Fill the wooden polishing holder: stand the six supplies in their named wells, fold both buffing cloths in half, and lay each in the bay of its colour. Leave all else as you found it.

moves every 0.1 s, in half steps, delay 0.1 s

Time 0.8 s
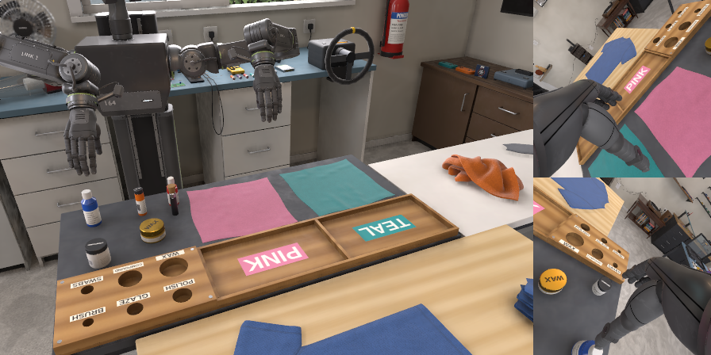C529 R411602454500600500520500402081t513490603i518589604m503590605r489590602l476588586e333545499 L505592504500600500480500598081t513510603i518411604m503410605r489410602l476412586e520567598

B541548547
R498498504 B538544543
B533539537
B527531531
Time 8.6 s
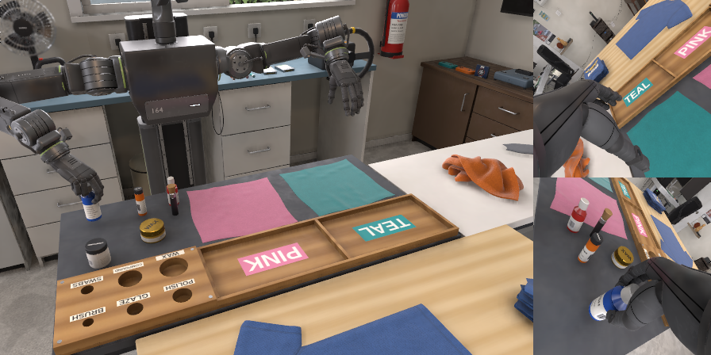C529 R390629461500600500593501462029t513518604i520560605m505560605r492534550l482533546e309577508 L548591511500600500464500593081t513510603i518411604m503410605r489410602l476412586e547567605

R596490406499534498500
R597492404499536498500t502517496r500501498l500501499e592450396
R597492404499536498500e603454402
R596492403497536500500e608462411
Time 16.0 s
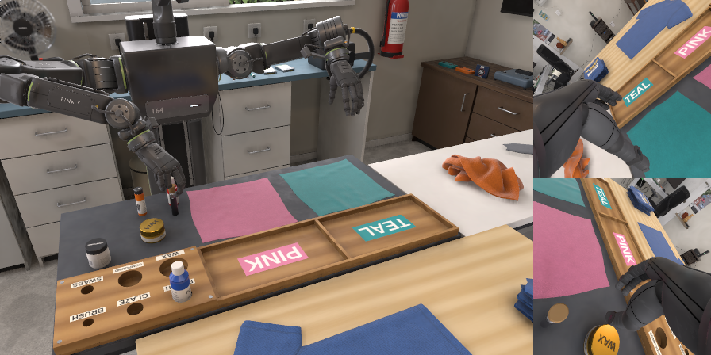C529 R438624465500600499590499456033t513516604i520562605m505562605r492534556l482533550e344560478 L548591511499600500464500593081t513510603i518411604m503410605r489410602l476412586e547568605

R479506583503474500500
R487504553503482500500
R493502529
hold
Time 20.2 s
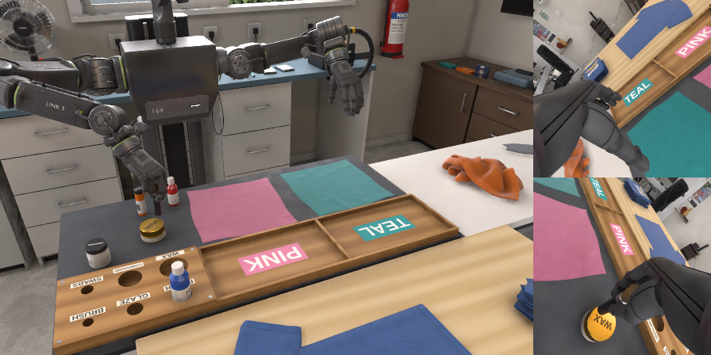C529 R431625450500600501583501444009t512527604i520547606m504550605r492535547l482535543e340562479 L548591511499600500464500593081t513510603i518411604m503410605r489410602l476412586e547567605

R465502359497546500500i498490496r499501499e527504485
R465502359497544500500e537502482
R466502358498544501500
R468502360498544501500
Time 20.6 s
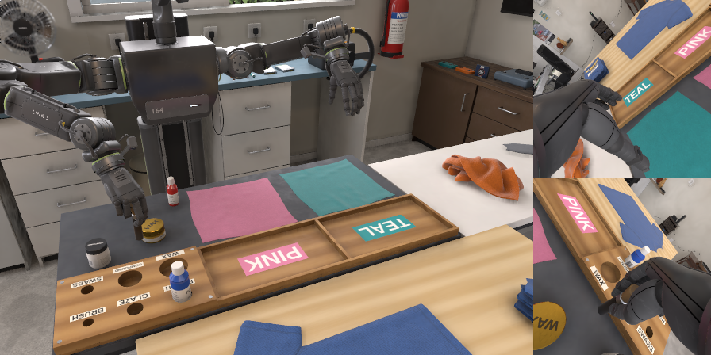C529 R425626426500600501565501424009t512527604i520547605m504550605r491536547l482535542e345563476 L548591511500600500464500593081t513510603i518411604m503410605r489410602l476412586e547568605

R468504360498546501500
R466504361497546500500
R465504359496546501500
R468504367496546501500e596528474
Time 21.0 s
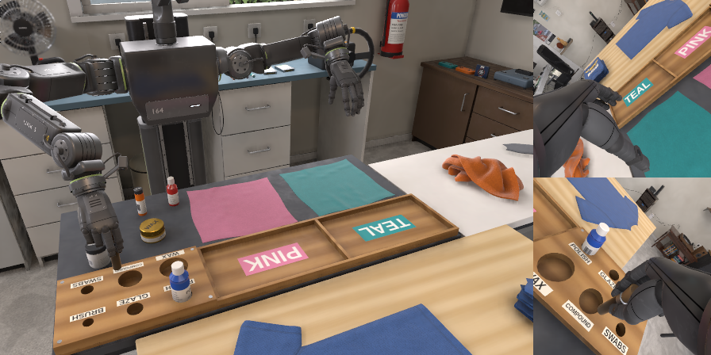C529 R420626403500600501544501410009t512527604i520547605m504550605r491536547l482535542e356566472 L548591511500600500464500593081t513510603i518411604m503410605r489410602l476412586e547568605

R472508380497544503500
R477510404497536500500
R484516432497522500500
R489516459
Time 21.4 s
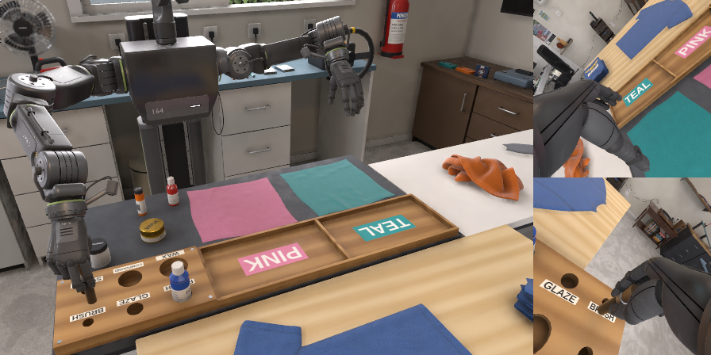C529 R416627383500600501522501403009t512527604i520547605m504550605r491536547l481535542e371572469 L548591511500600500464500593081t513510603i518411604m503410605r489410602l476412586e547568605

R493512480
hold
hold
hold
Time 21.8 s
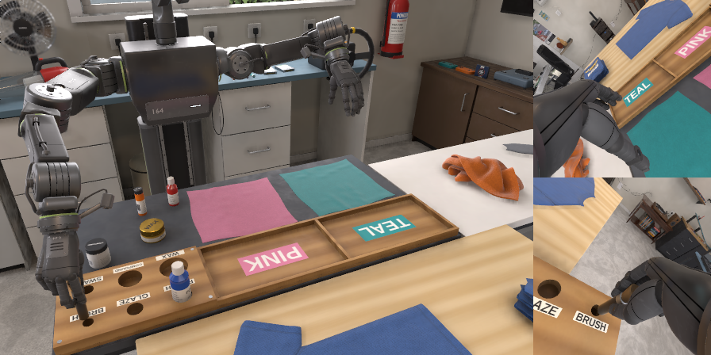C529 R415629379500600500520500402009t512527604i520547605m504550605r491536547l481535542e375575468 L548591511500600500464500593081t513510603i518411604m503410605r489410602l476412586e547568605

hold
hold
R498500504
hold
hold
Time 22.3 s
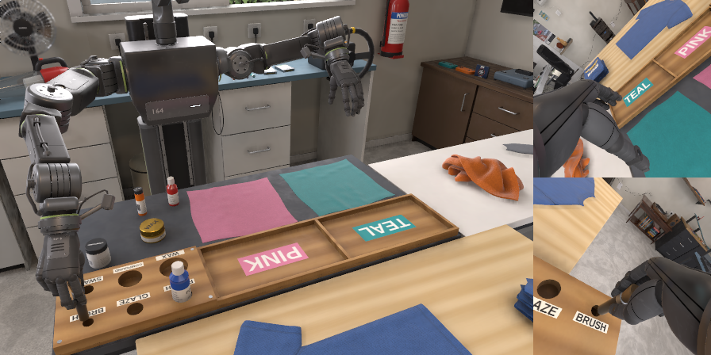C529 R415629379500600500520500402009t512527604i520547605m504550605r491536547l482535542e375575468 L548591511499600500464500593081t513510603i518411604m503410605r489410602l476412586e547568605

hold
R501506504
R502516506
R502526506
R501532504
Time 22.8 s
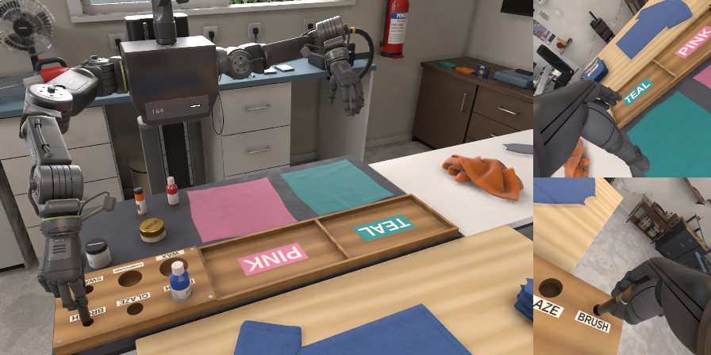C529 R415632380500600500520500402009t512527604i520547605m504550605r491536547l481535542e375576468 L548591511499600500464500593081t513510603i518411604m503410605r489410602l476412586e547568605

R500532503
R498530504
R497520503
hold
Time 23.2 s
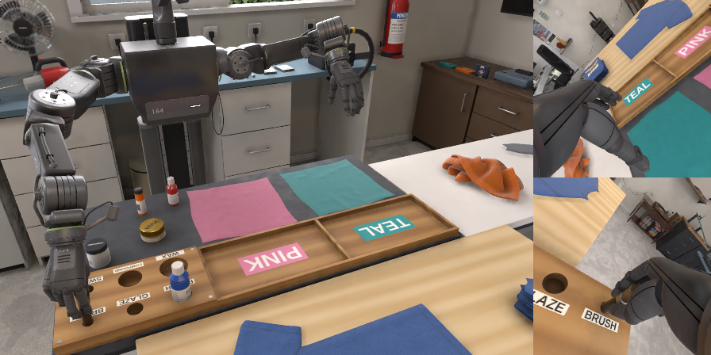C529 R415637380500600500520500402009t512527604i520547605m504550605r491536547l482535542e376579468 L548591511499600500464500593081t513510603i518411604m503410605r489410602l476412586e547568605

hold
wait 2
Rt501509497i499495498m500496498
Rt500501500i500499500m500499500
Rt500499500i500501500m500501500
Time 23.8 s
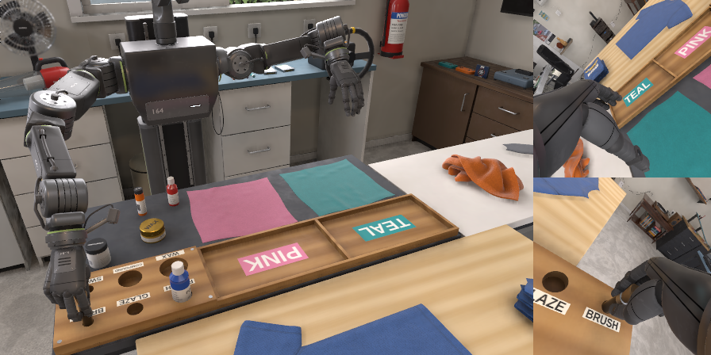C529 R415637380500600500520500402010t512527604i520548606m504550605r491536547l481535542e376579468 L548591511499600500464500593081t513510603i518411604m503410605r489410602l476412586e547568605

Rt500499500i500502500m500502500
Rt500498500i500502500m500502500
Rt500498500i500503500m500503500
Rt500492500i500511500m500508500r500499503l500499503
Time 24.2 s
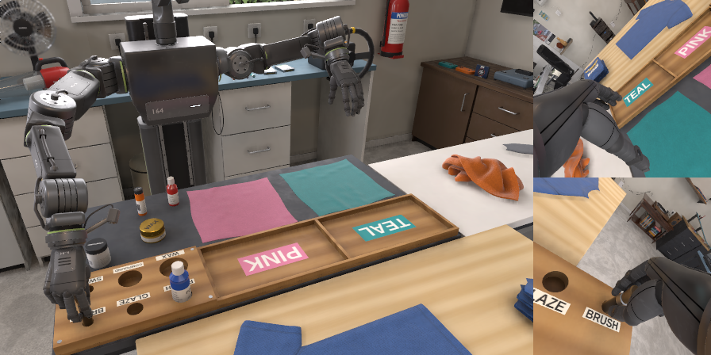C529 R415637380500600500520500402015t512524605i520550606m504553605r491536547l481535542e376579468 L548591511499600500464500593081t513510603i518411604m503410605r489410602l476412586e547568605

Rm500508500l500499502
Rt500495500m501506500r500498506l501498505
Rm501503500r500499503l500499502
Rl501498503
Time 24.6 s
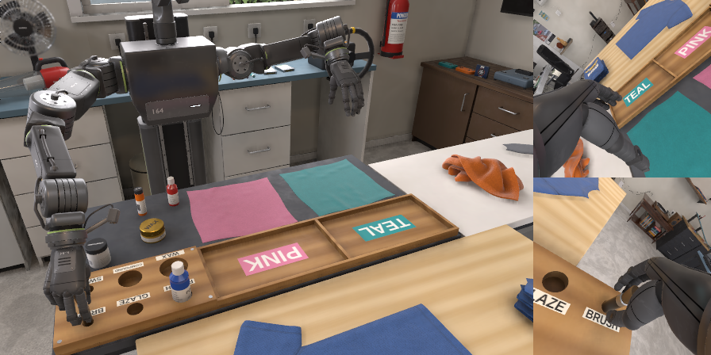C529 R415637380500600500520500402030t512518605i520560606m505560605r491534552l482533547e376579468 L548591511499600500464500593081t513510603i518411604m503410605r489410602l476412586e547568605

Rr500500502l501499502
Rl501499502
R500496503
Rr500500502l500500501
hold
R497490503
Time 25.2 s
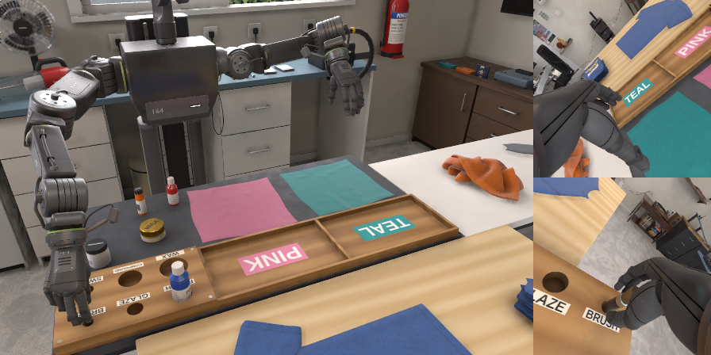C529 R416637380500600500520500402031t512517605i520561606m505561605r491534554l482532549e376579468 L548591511499600500464500593081t513510603i518411604m503410605r489410602l476412586e547568605

R497476503l500501501
R498448507
R499416514
R503406531500492500500t501496500i499504500m500504500e461436504
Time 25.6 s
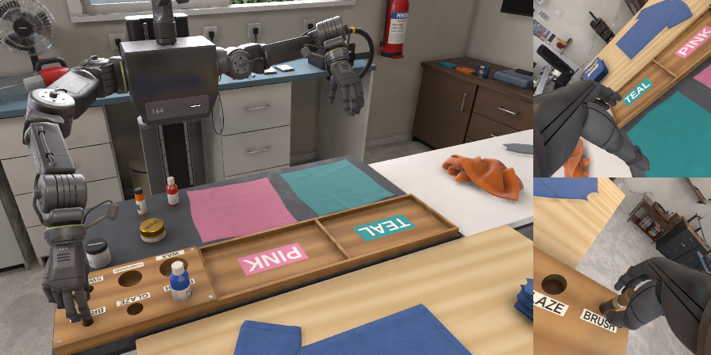C529 R415632380500600500520500402031t512517605i520561606m505561605r491534555l482533550e374575468 L548591511499600500464500593081t513510603i518411604m503410605r489410602l476412586e547568605

R507420554500478500500e438434511
R509450579500466500500
R512478600500458500500
R513496612502452499500
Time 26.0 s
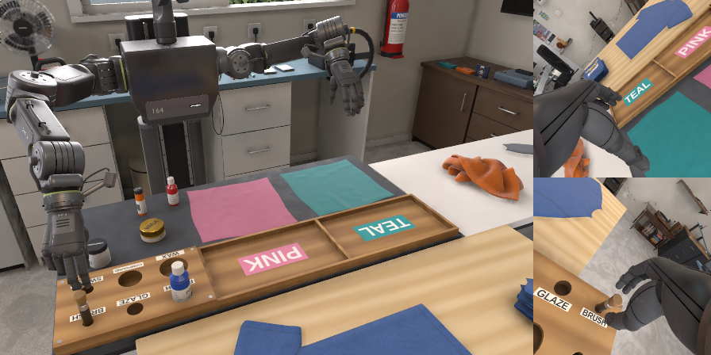C529 R417620389500600499532499405038t513514605i520564606m505565605r491534555l482533550e362565471 L548591511499600500464500593081t513510603i518411604m503410605r489410602l476412586e547568605

R517504619502450499500
R518506621502450499500
R518506621502450499500e437494525
R517508622503450500500
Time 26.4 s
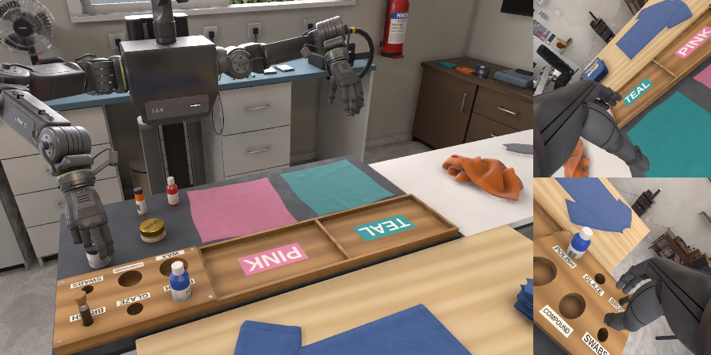C529 R420620408500600499556499417039t513514605i520565606m505565605r491534555l482533550e348564475 L548591511499600500464500593081t513510603i518411604m503410605r489410602l476412586e547568605

R517508622503450500500
R518508621503450500500
R518508621502450499500
R518508621502450499500
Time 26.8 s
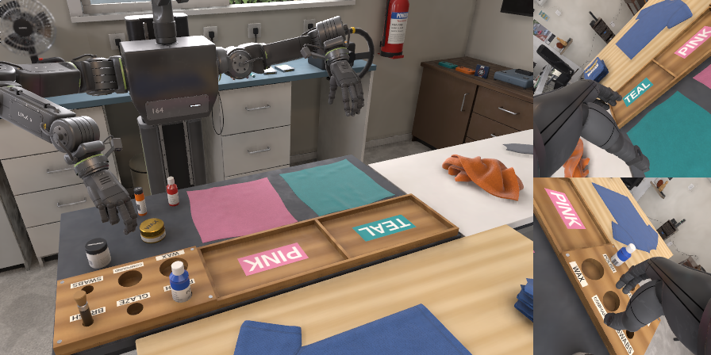C529 R423622427500600499577500436039t513514605i520565606m505565605r491534555l482533550e340564479 L548591511499600500464500593081t513510603i518411604m503410605r489410602l476412586e547568605

R516510620503450500500e473504515
R517508619503450500500
R518508621503450500500
R518508621502450499500
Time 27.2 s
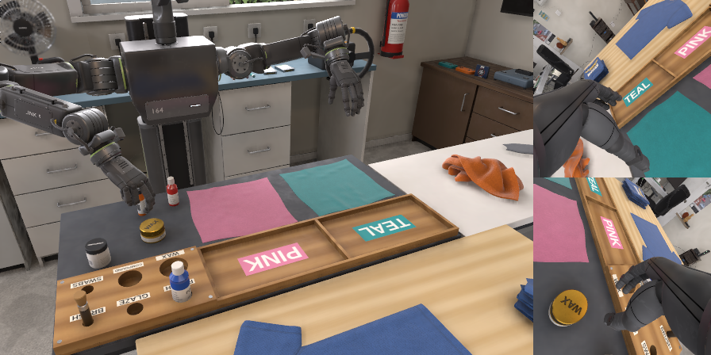C529 R426623447500600499592500460039t513514605i520565606m505565605r491534555l482533550e335565481 L548591511499600500464500593081t513510603i518411604m503410605r489410602l476412586e547567605

R518510621502450499500
R517510619500450500500
R517508619501450502500e506502495
R516508618503450500500e512498492
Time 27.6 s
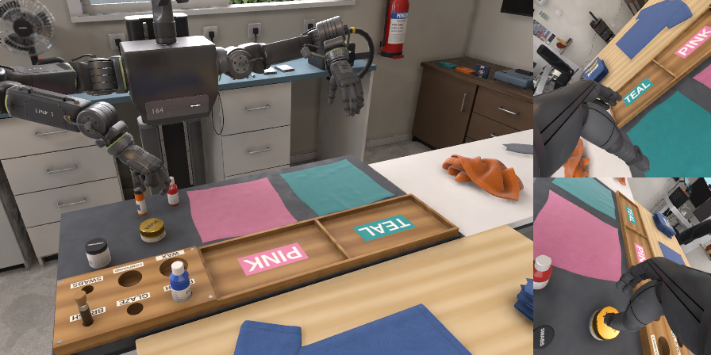C529 R429625466500600499599500487039t513514605i520565606m505565605r491534555l482533550e334566482 L548591511499600500464500593081t513510603i518411604m503410605r489410602l476412586e547567605

R516508615503452500500e519498489
R514508601502460499500e519498489
R512506576502468499500
R507504549502480499500
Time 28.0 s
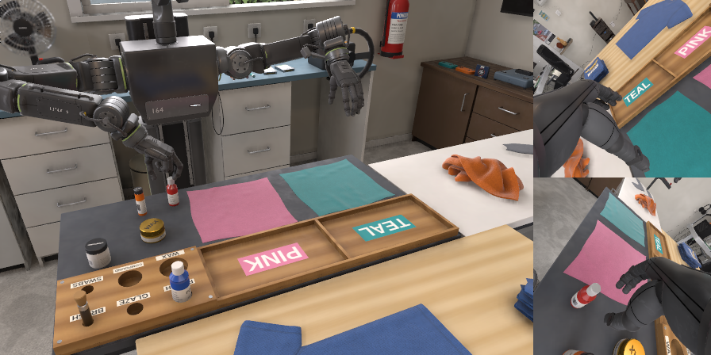C529 R432626484500600499599500513039t513514605i520565606m505565605r491534555l482533550e337566480 L548591511499600500464500593081t513510603i518411604m503410605r489410602l476412586e547567605

hold
R499500511
hold
hold
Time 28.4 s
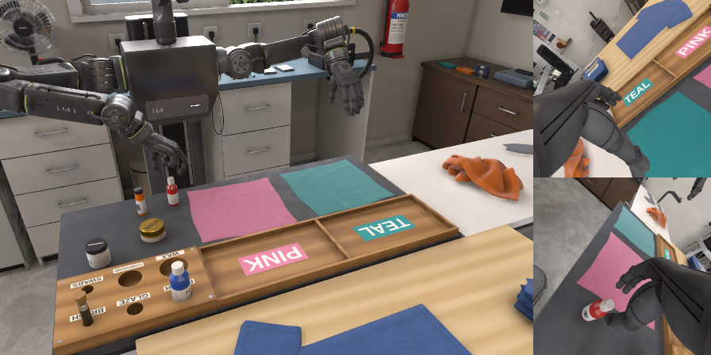C529 R433626488500600500598500519039t513514605i520565606m505565605r491534555l482533550e338566480 L548591511499600500464500593081t513510603i518411604m503410605r489410602l476412586e547567605

hold
R498512501
R498528501
R498552501
R500566500t500504500i500496500m500497500
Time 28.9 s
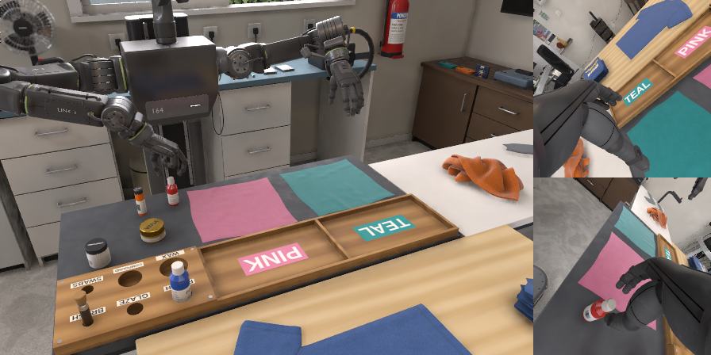C529 R433629489500600500598500519039t513514605i520565606m505565605r491534555l482533550e338568479 L548591511499600500464500593081t513510603i518411604m503410605r489410602l476412586e547567605

R500564500t500506500i500494500m500495500
R498552501t500506500i500494500
R498532501t500505500i500494500m500495500
Rt500504500i500494500m500495500
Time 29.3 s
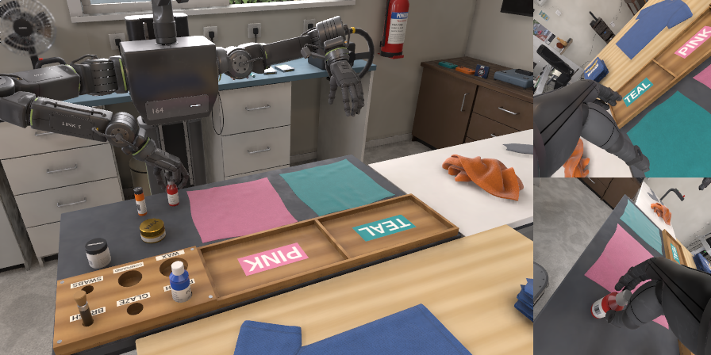C529 R433639488500600500598500519028t513519605i520559606m505560605r491534555l482533550e340572477 L548591511499600500464500593081t513510603i518411604m503410605r489410602l476412586e547567605

Rt500504500i500493500m500495500
Rt499500500i500499499m500495500
Rt500504499i500496499m500499500
Rt501512497i499493498m500497499r500500499l501500499
